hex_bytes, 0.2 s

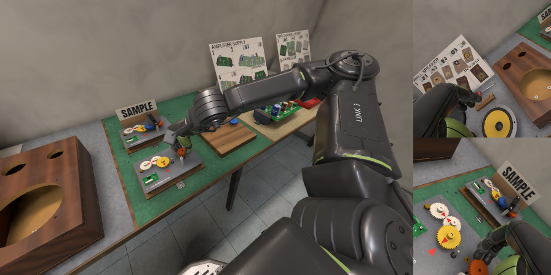R -82 362 337, 0 100 1, -77 -1 64, 24, tips 14 26 124, 24 64 125, 6 66 125, -10 43 56, -22 41 51. L -414 80 -79, 0 100 0, 55 0 -84, 96, tips 15 12 123, 21 -106 124, 4 -106 125, -13 -107 122, -28 -104 102. Base. Head -33 42. Camera 433, 0 67 74, 100 0 0

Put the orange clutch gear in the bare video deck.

7FB7FD7FD800800800E79800800800800800800800800800800800800800800800800800800800800800000800800800800800800800800800800800800800800800800800800800800
